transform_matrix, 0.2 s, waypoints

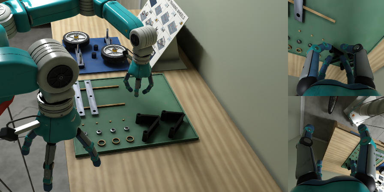R 460 -210 1175, -1 0 -100, -7 100 0, 126, tips 0 -73 123, 72 0 123, 0 72 123, -72 0 123. L 520 318 975, -1 0 -100, -7 100 0, 34, tips 0 24 123, 24 0 123, 0 -24 123, -23 0 123. Base. Camera 666 -617 1677, -10 79 -61, 98 19 9
right matrix: -0.998 -0.070 -0.005 0.460 -0.070 0.998 -0.003 -0.210 0.005 -0.002 -1.000 1.175; gripper: 0.126; thumb: 0.000 -0.073 0.123; index: 0.072 0.000 0.123; middle: 0.000 0.072 0.123; ring: -0.072 0.000 0.123
left matrix: -0.998 -0.069 -0.012 0.520 -0.069 0.998 -0.002 0.318 0.012 -0.001 -1.000 0.975; gripper: 0.034; thumb: 0.000 0.024 0.123; index: 0.024 0.000 0.123; middle: 0.000 -0.024 0.123; ring: -0.023 0.000 0.123
base: 0.000 0.000 0.000

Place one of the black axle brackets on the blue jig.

right matrix: -0.998 -0.070 -0.006 0.460 -0.070 0.998 -0.003 -0.210 0.006 -0.002 -1.000 1.174
left matrix: -0.921 -0.389 -0.002 0.584 -0.389 0.921 -0.002 0.250 0.003 -0.001 -1.000 0.959; gripper: 0.035; index: 0.023 0.000 0.123; middle: 0.000 -0.023 0.123; ring: -0.024 0.000 0.123
base: 0.000 0.000 -0.001
